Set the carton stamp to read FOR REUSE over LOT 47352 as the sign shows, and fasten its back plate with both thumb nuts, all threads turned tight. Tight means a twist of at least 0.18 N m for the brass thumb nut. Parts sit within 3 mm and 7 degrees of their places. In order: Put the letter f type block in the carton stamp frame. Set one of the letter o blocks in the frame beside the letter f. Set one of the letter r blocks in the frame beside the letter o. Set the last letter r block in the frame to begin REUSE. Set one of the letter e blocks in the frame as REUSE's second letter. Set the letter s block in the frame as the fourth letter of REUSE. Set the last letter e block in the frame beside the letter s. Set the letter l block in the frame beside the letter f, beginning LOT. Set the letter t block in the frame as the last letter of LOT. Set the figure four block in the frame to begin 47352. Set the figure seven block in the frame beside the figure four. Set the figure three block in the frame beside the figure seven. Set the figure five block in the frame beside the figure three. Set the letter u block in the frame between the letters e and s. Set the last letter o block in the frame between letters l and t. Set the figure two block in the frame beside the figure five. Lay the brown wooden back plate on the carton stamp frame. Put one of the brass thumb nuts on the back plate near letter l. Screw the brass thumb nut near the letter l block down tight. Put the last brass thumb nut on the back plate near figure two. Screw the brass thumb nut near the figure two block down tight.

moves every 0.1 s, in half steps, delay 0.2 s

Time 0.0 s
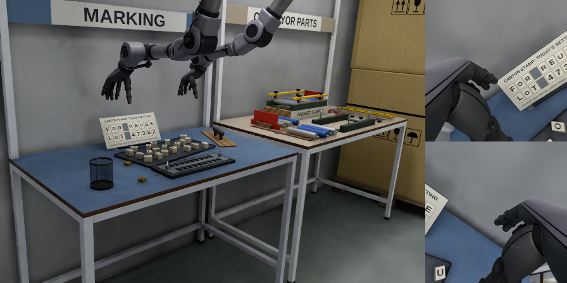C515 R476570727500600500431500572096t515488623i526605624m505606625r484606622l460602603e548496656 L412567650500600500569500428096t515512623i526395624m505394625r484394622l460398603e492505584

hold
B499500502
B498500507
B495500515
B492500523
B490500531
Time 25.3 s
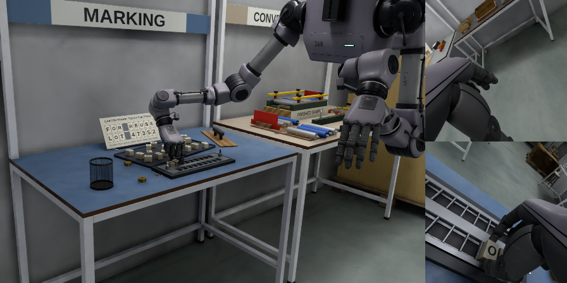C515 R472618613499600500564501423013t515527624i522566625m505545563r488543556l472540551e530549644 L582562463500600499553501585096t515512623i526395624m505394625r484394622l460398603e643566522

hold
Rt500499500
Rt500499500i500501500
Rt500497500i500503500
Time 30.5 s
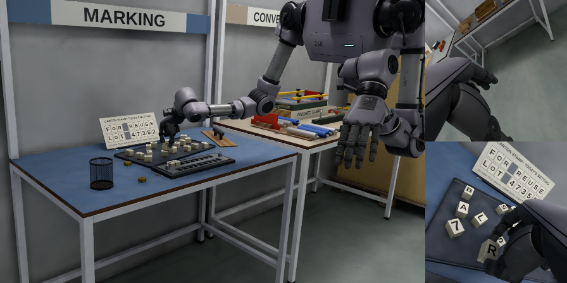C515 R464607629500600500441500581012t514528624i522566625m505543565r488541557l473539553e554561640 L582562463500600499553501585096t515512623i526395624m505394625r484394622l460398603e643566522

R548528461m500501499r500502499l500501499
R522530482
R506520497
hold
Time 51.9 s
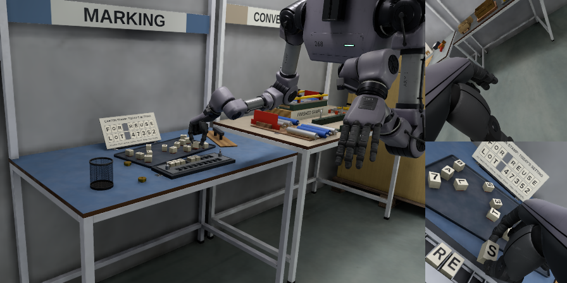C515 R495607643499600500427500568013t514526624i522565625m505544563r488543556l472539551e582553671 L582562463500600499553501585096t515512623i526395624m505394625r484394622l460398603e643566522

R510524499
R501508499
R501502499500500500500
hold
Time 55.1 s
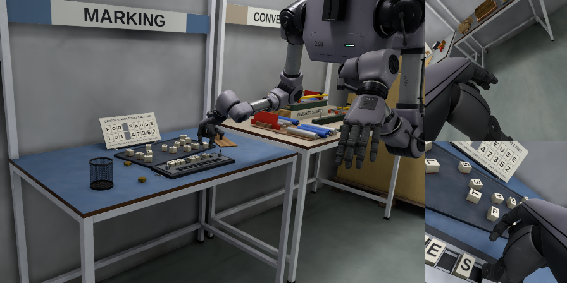C515 R501609652500600500439500579021t514522624i523571625m505543573r489540565l473538558e588553671 L582562463500600500553501585096t515512623i526395624m505394625r484394622l460398603e643566522

R499500610500506500500m500500501
R498508606
R497518590500504500500
R498526559
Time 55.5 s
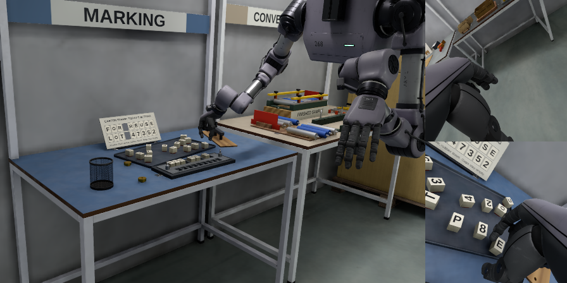C515 R501608675499600500442500582021t514522624i523571625m505544574r489540566l473538560e575525699 L582562463500600500553500585096t515512623i526395624m505394625r484394622l460398603e644566522

R500530530
R501522510
hold
hold
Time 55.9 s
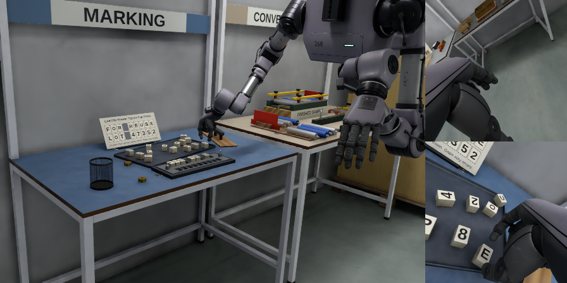C515 R501614687500600500444500583021t514522624i523571625m505543574r489540566l473538560e569516703 L582562463500600499553501585096t515512623i526395624m505394625r484394622l460398603e643566522

hold
R499508501500502500500
R497516503
R500520503500502500500
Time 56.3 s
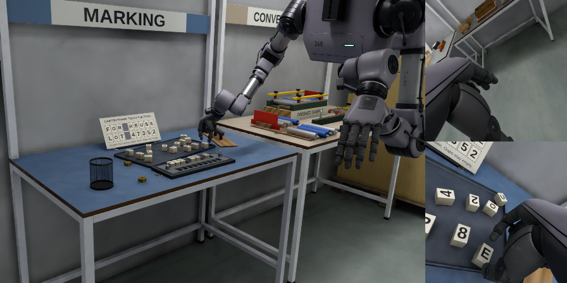C515 R501614687500600500444500583021t514522624i523571625m505543574r489540566l473538560e571517703 L582562463500600499553501585096t515512623i526395624m505394625r484394622l460398603e643566522

R500518500t501501500i500499500
R500514500t501504500i500496500
hold
R500502500t500504500i500495500
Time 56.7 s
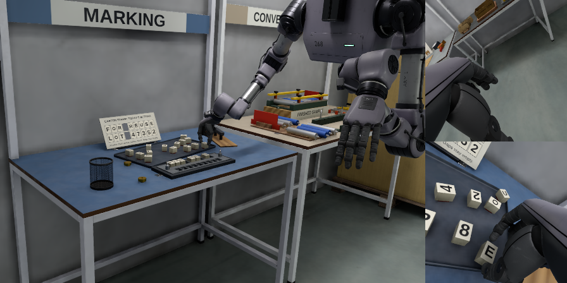C515 R500618687500600500445500583020t515522624i523570625m505543574r489540566l473538560e574523700 L582562463500600499553501585096t515512623i526395624m505394625r484394622l460398603e643566522

R500502500t500503500
Rt500501500i500498500
Rt501506499i500494498m500500498r500500499l500500499
Rt501512497i499488496m500500497r500500497l500500497
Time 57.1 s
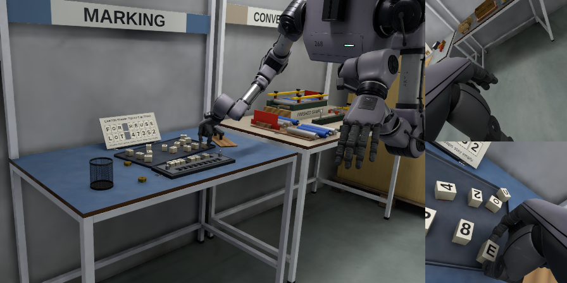C515 R500619687500600500445500583015t515525624i522567626m505543574r489540566l473538560e575525699 L582562463500600499553501585096t515512623i526395624m505394625r484394622l460398603e643566522

Rt501514497i499487496m500500497
R500496500t502514496i499487496m500500497r500500497l500500498
R500474500m500500497r500500497l500500498
R499450493t503513497m500500497l500500498
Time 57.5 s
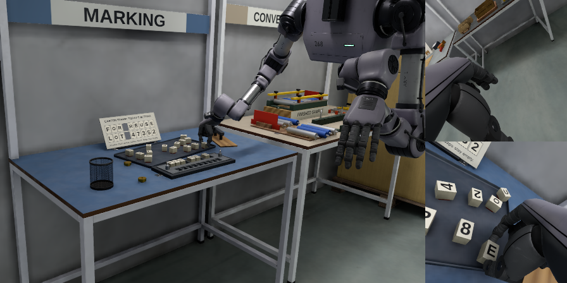C515 R500619687500600500445500583013t514527624i522565625m505544571r489540563l473538557e575525699 L582562463500600499553501585096t515512623i526395624m505394625r484394622l460398603e643566522

R504442458501496499500m500500497r500500497l500500498
R511450415501492499500
R520470383499490499500m500500497r500501497l500501498
R520490372499488499500
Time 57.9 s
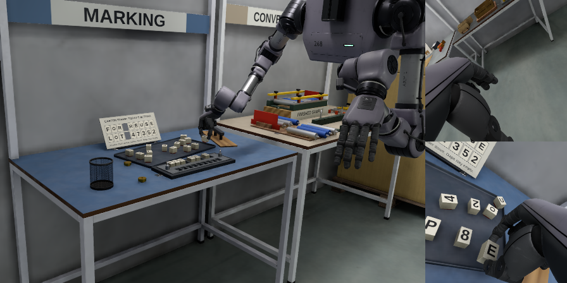C515 R501609682500600501443499582013t514527624i522565625m505544567r489540560l473538555e569515704 L581562463499600500553501585096t515512623i526395624m505394625r484394622l460398603e643566522

R519504370500488500500m500500497r500501498l500501498
R515514382499490501500
R510528420499494501500
R506534456500496500500m500501499r500501499l500501499
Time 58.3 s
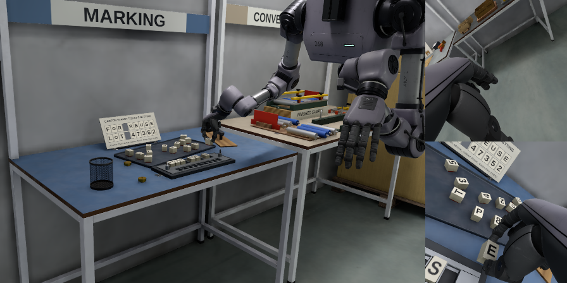C515 R505607655500600500437500577013t514527624i522565625m505544564r488541557l473539552e586541686 L582562463500600499553501585096t515512623i526395624m505394625r484394622l460398603e643566522

R502524485
hold
hold
hold
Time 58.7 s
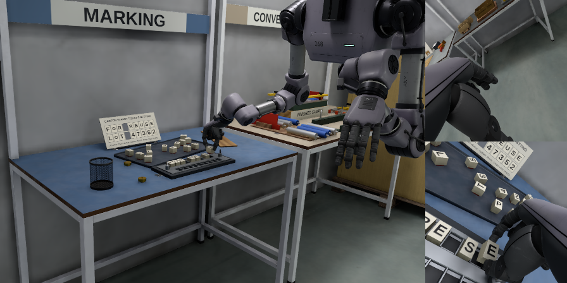C515 R506612647500600500435500576013t514527624i522565625m505545563r488542556l472540551e594553668 L582562463500600499553501585096t515512623i526395624m505394625r484394622l460398603e643566522

hold
R500504500500502500500
R500510500500504500500t504514497r500501500
R500512500500506500500
R500512500
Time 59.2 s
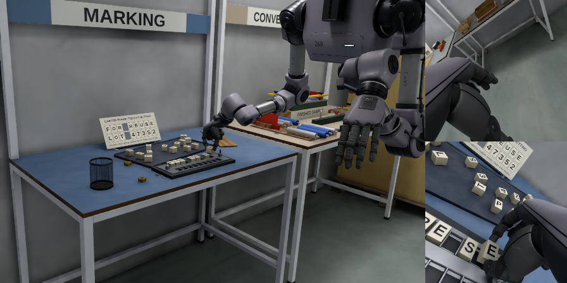C515 R506613647500600500435500576013t514527624i522565625m505545563r488542556l472540551e594553668 L582562463500600499553501585096t515512623i526395624m505394625r484394622l460398603e643566522

R500510500
R500510500
R500512500
R500512500
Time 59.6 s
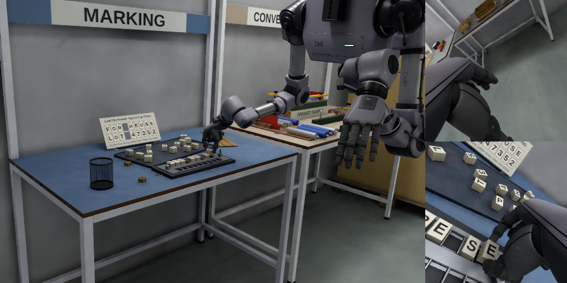C515 R506615647500600500437500578013t515527624i522565625m505545563r488543556l472540551e594554666 L582562463500600499553501585096t515512623i526395624m505394625r484394622l460398603e643566522

R500510500
R500508500
R500506500
Rt502510497i499490497
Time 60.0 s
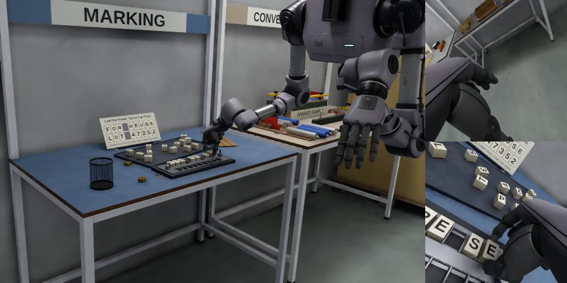C515 R506617647500600500437500578013t515527624i522565625m505545563r488543556l472540551e594555665 L582562463500600499553501585096t515512623i526395624m505394625r484394622l460398603e643566522

R500502500t501503499i500497499
R500502500t500499500i500501500
R500502500
Rt500499500
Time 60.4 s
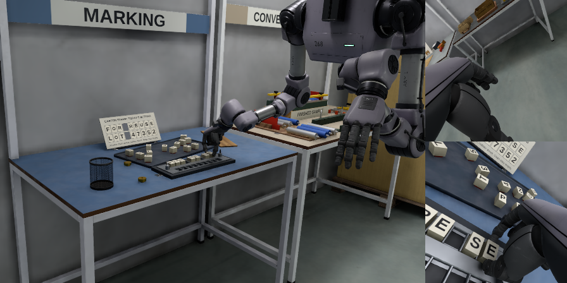C515 R506618647500600500437500578014t515526624i522566625m505545563r488543556l472540551e594555664 L582562463500600499553501585096t515512623i526395624m505394625r484394622l460398603e643566522

Ri500501500
Rt500497500i500503500
R500496500
R499478499500502500500m500499503r500499502l500499502
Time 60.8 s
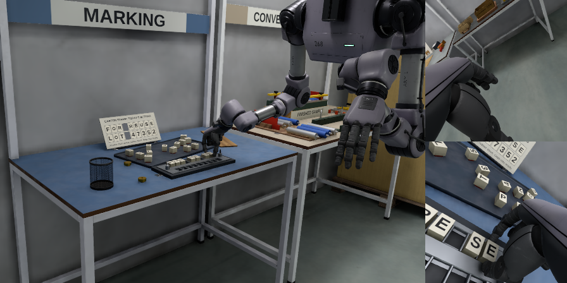C515 R506619647500600500437500578017t515524624i522568625m505545563r488543556l472540551e594555664 L582562463500600499553501585096t515512623i526395624m505394625r484394622l460398603e643566522

R492458500i500501500m500499506r500498506l500499504
R455450498500508500500i500501500m500500506r500497507l500499504
R415456497500514500500m500500506r500498506l500499505
R387470493500520500500m500500505r500499504l500499504
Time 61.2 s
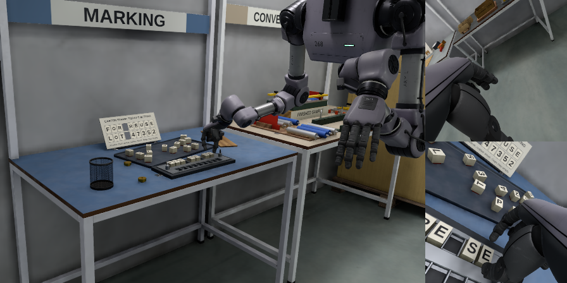C515 R505613647500600500438500579020t515522624i523570625m505543567r488541560l473539554e593555666 L582562463500600499553501585096t515512623i526395624m505394625r484394622l460398603e643566522

R379486493500524500500m500500504r500500503l500499503
R380496492500526500500
R381498493501526499500
R381500493503526500500m500500501
